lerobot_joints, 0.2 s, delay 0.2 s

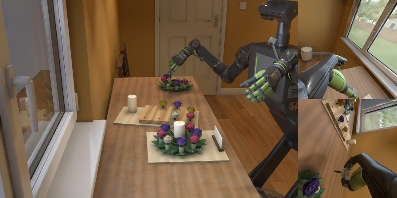R joints -14 47 62 106 77 -86 -81, 342 -593 995, 47 -43 -77, 69 73 1, 32, tips 15 24 124, 24 70 125, 6 72 125, -10 43 56, -22 42 51. L joints 41 65 -3 142 42 -102 118, 440 330 1189, 78 -34 -53, -43 -90 -6, 96, tips 15 12 123, 21 -106 124, 4 -106 125, -13 -107 122, -28 -104 102. Torso joints 411. Base. Camera 1128 1278 1585, -30 -88 -36, -95 32 -1
{"right_j1.pos": -14.4, "right_j2.pos": 47.1, "right_j3.pos": 61.6, "right_j4.pos": 105.5, "right_j5.pos": 76.8, "right_j6.pos": -86.3, "right_j7.pos": -80.7, "right_grip.pos": 34, "right_thumb_x.pos": 15.1, "right_thumb_y.pos": 23.7, "right_thumb_z.pos": 124.0, "right_index_x.pos": 23.8, "right_index_y.pos": 69.8, "right_index_z.pos": 125.0, "right_middle_x.pos": 6.4, "right_middle_y.pos": 72.2, "right_middle_z.pos": 125.1, "right_ring_x.pos": -10.0, "right_ring_y.pos": 42.9, "right_ring_z.pos": 56.3, "right_little_x.pos": -21.8, "right_little_y.pos": 41.6, "right_little_z.pos": 51.3, "left_j1.pos": 41.1, "left_j2.pos": 65.2, "left_j3.pos": -2.5, "left_j4.pos": 141.6, "left_j5.pos": 42.3, "left_j6.pos": -102.0, "left_j7.pos": 118.1, "left_grip.pos": 100, "left_thumb_x.pos": 15.0, "left_thumb_y.pos": 12.0, "left_thumb_z.pos": 123.1, "left_index_x.pos": 21.1, "left_index_y.pos": -105.6, "left_index_z.pos": 124.2, "left_middle_x.pos": 4.0, "left_middle_y.pos": -106.2, "left_middle_z.pos": 125.3, "left_ring_x.pos": -12.6, "left_ring_y.pos": -106.9, "left_ring_z.pos": 121.5, "left_little_x.pos": -28.2, "left_little_y.pos": -104.4, "left_little_z.pos": 102.2, "t1.pos": 410.9, "forward.pos": 0.0, "left.pos": 0.0, "turn_left.pos": 0.0}

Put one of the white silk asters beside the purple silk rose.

{"right_j1.pos": -16.4, "right_j2.pos": 51.7, "right_j3.pos": 71.7, "right_j4.pos": 86.8, "right_j5.pos": 80.7, "right_j6.pos": -91.5, "right_j7.pos": -97.0, "right_grip.pos": 19, "right_thumb_x.pos": 15.1, "right_thumb_y.pos": 29.7, "right_thumb_z.pos": 123.0, "right_index_x.pos": 23.3, "right_index_y.pos": 67.3, "right_index_z.pos": 125.0, "right_middle_x.pos": 6.2, "right_middle_y.pos": 67.9, "right_middle_z.pos": 124.0, "right_ring_x.pos": -10.3, "right_ring_y.pos": 42.3, "right_ring_z.pos": 56.5, "right_little_x.pos": -21.1, "right_little_y.pos": 40.8, "right_little_z.pos": 52.0, "left_j1.pos": 41.1, "left_j2.pos": 65.2, "left_j3.pos": -2.6, "left_j4.pos": 141.7, "left_j5.pos": 42.2, "left_j6.pos": -102.1, "left_j7.pos": 118.2, "left_grip.pos": 100, "left_thumb_x.pos": 15.0, "left_thumb_y.pos": 11.9, "left_thumb_z.pos": 123.1, "left_index_x.pos": 21.1, "left_index_y.pos": -105.6, "left_index_z.pos": 124.2, "left_middle_x.pos": 4.0, "left_middle_y.pos": -106.2, "left_middle_z.pos": 125.3, "left_ring_x.pos": -12.6, "left_ring_y.pos": -106.9, "left_ring_z.pos": 121.5, "left_little_x.pos": -28.2, "left_little_y.pos": -104.4, "left_little_z.pos": 102.2, "t1.pos": 410.9, "forward.pos": 0.0, "left.pos": 0.0, "turn_left.pos": 0.0}
